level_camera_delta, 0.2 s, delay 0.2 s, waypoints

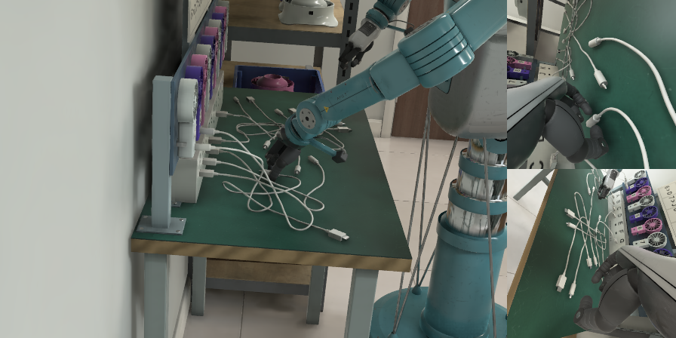R 285 504 1934, -33 92 23, -57 0 -82, 15, tips 18 26 106, 17 68 108, 7 43 74. L 66 602 1403, -50 87 0, 0 0 -100, 12, tips 18 -28 106, 18 -66 108, 6 -44 74. Base. Camera 605, 2 39 92, 100 -6 0

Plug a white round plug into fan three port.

R499500499500499501501t500500500i500500500m500500500 L500500502499524498501t500500501i500500500m500500500 B500501500
